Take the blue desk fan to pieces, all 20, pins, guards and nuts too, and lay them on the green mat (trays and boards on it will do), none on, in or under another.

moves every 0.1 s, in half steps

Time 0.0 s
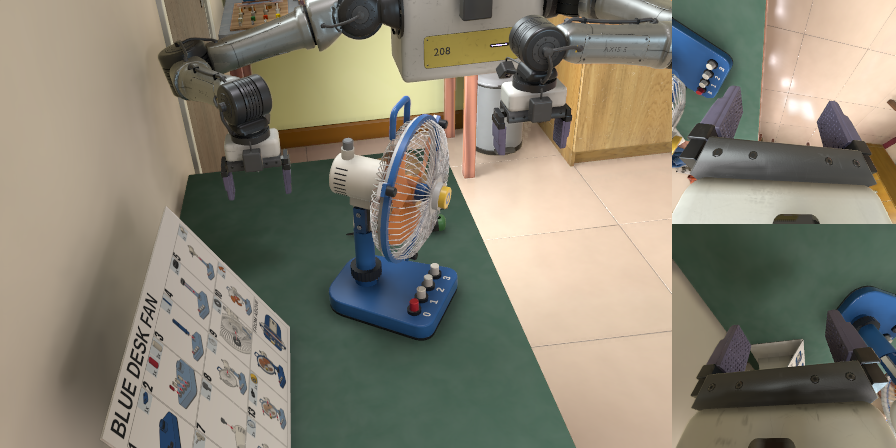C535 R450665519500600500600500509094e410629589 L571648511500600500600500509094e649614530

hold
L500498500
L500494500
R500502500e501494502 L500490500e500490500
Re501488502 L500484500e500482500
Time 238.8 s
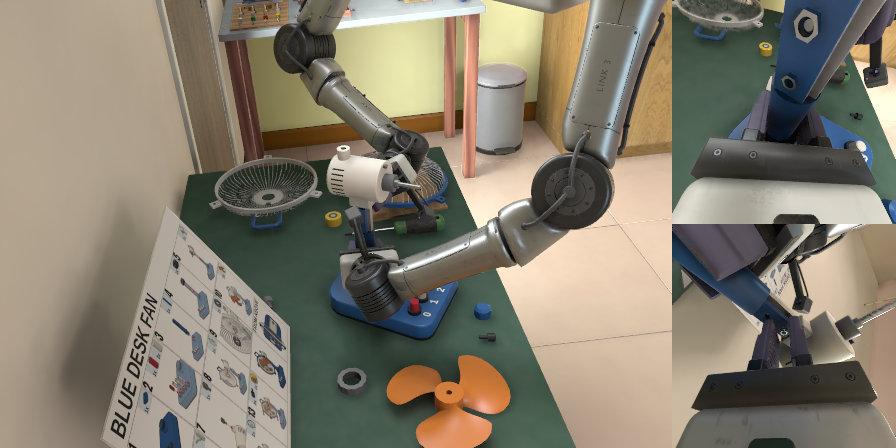C535 R498662495456501410575445462016e472624592 L497685495493526596600500508034e569630445

R500500500472500447500
hold
R500500500498500497500
hold
hold
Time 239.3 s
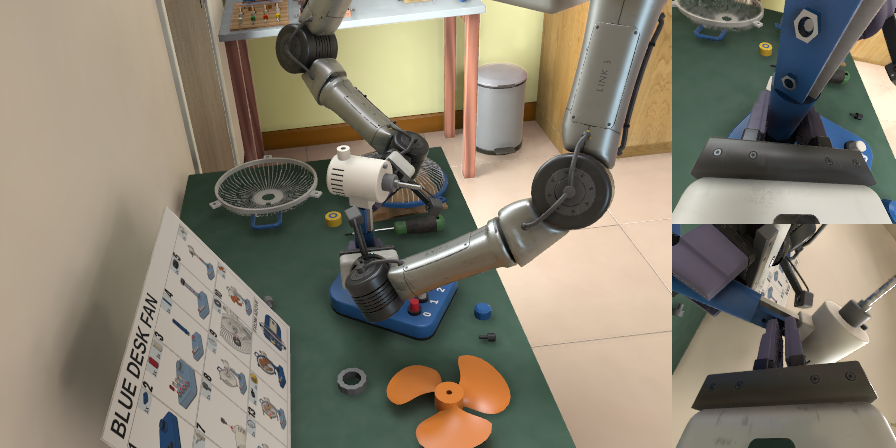C535 R498662495456500410559425471007e473625593 L497685495493526596600500508034e569630445

hold
R500500500521500541500e492498493
R500500500540500581500
R498500501549500601500
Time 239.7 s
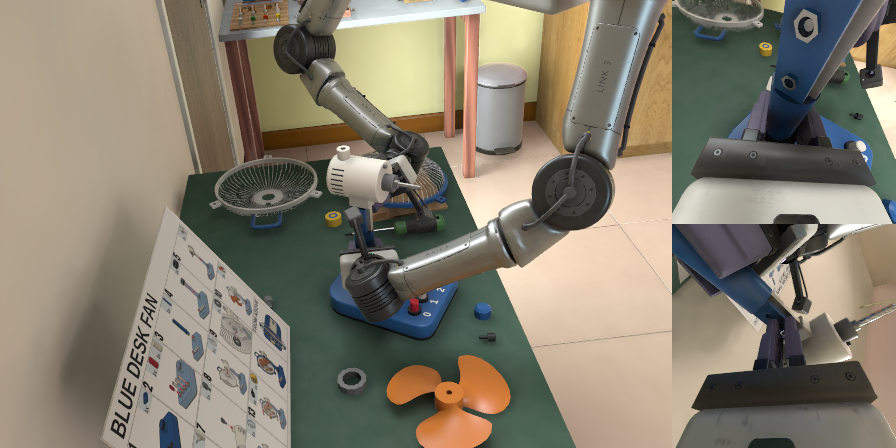C535 R498662495456500410581457460007e472625592 L497685495493526596600500508034e569630444

R498500501551500605500e491494492
R498500501554500605500
R498500501553500604500e488494491
R497500502553500604500
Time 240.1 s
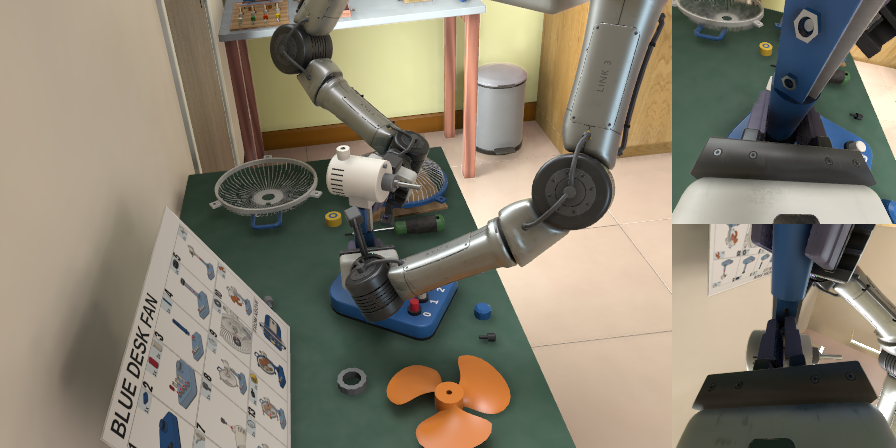C535 R499662495456500410583539459007e470624590 L497685495493526596600500508034e569630445

R496500500552500606500e490494490
R497500502552498606500
R497498502552500606500e489494488
R497498502553500604500
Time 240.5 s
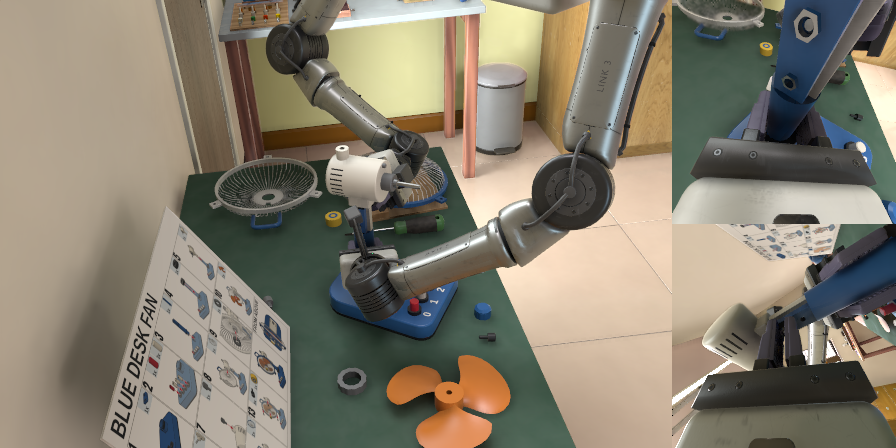C535 R498662495456500410529595486007e469623588 L497685496493526596600499508034e569630445

R497498499553500604500
R497496499551500605500e490494487
R498496501552500606500
R497496499552500606500e488492484
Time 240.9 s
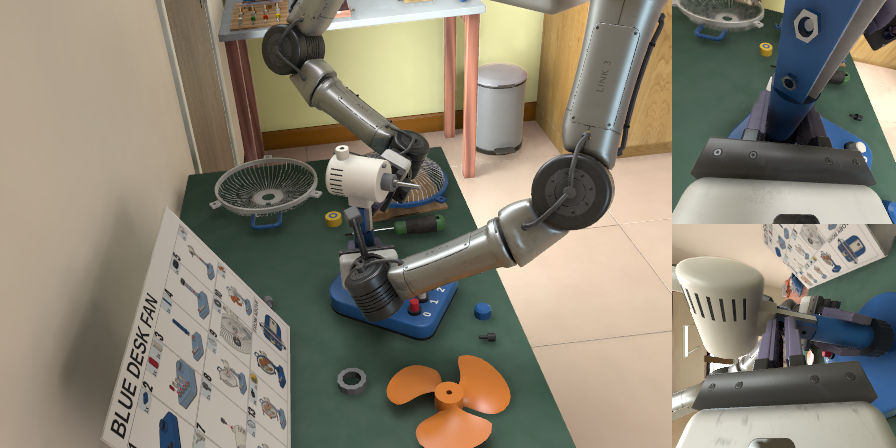C535 R498662495456501410465592519007e467622586 L497685496493526596600499508034e569630445

R497496499551498605500
R497494499549498606500e488492484
R497494499549500606500
R499494498549500606500e489494481
